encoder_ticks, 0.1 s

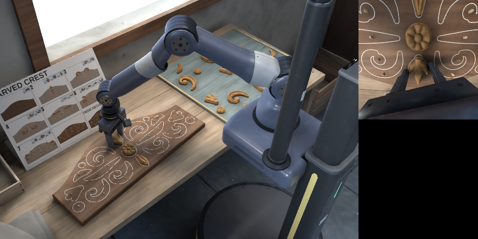R joints -46 71 58 0 52 -157, 465 416 39, 0 0 -100, -38 93 0, 55. Torso joints 572. Base. Camera -441 916 1136, 53 -48 -70, -67 -74 0
1529,2852,2703,2051,2637,264,55,572,0,0,2048

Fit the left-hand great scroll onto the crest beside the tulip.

1529,2846,2705,2051,2641,264,55,572,0,0,2048
